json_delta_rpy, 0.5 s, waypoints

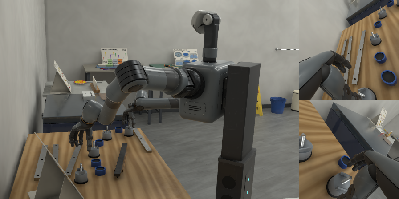R 687 -310 76, -1 0 -100, 95 -33 -1, 75, tips 17 1 123, 28 93 125, 6 93 124, -17 93 121. L 496 331 166, 0 0 -100, -96 30 0, 68, tips 17 -4 124, 27 -89 125, 6 -89 125, -16 -89 121. Base. Camera -495 1421 712, 50 -84 -22, -86 -52 3

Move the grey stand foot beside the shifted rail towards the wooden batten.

{"right": {"position": {"x": 0.1, "y": 0.5, "z": -38.9}, "rotation": {"roll": -0.3, "pitch": -0.4, "yaw": 0.0}, "grip": 0.62, "thumb": {"thumb_x": 0.1, "thumb_y": 11.6, "thumb_z": 0.0}, "index": {"index_x": -0.5, "index_y": -8.1, "index_z": 0.0}, "middle": {"middle_x": 0.0, "middle_y": -5.1, "middle_z": 0.0}, "ring": {"ring_x": 0.3, "ring_y": -8.1, "ring_z": 0.0}}, "left": {"position": {"x": 0.2, "y": 0.1, "z": -0.3}, "thumb": {"thumb_x": 0.7, "thumb_y": 0.5, "thumb_z": -0.1}, "index": {"index_x": 0.3, "index_y": -0.4, "index_z": -0.1}, "middle": {"middle_x": 0.0, "middle_y": -0.2, "middle_z": 0.0}, "ring": {"ring_x": 0.3, "ring_y": 0.3, "ring_z": -0.1}}}
